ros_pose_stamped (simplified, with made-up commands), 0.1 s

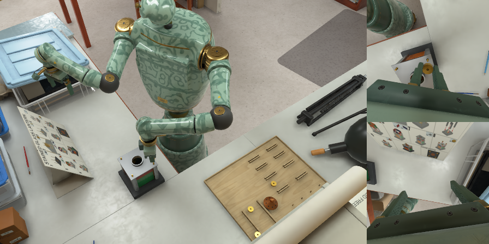R 408 -398 1122, 0 0 -100, 0 -100 0, 110. L 467 148 1002, 0 0 -100, 83 56 0, 25. Base. Camera 1028 661 2142, -54 -33 -77, -50 87 -2
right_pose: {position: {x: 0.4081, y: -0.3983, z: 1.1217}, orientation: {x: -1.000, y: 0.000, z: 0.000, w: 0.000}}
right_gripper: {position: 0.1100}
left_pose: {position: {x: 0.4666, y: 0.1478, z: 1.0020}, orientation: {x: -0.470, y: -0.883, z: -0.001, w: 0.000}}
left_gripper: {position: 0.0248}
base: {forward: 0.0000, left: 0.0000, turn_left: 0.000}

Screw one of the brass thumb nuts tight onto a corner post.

right_pose: {position: {x: 0.4080, y: -0.3984, z: 1.1217}, orientation: {x: -1.000, y: 0.000, z: 0.000, w: 0.000}}
left_pose: {position: {x: 0.4668, y: 0.1478, z: 0.9984}, orientation: {x: -0.470, y: -0.883, z: -0.001, w: 0.000}}
left_gripper: {position: 0.0000}
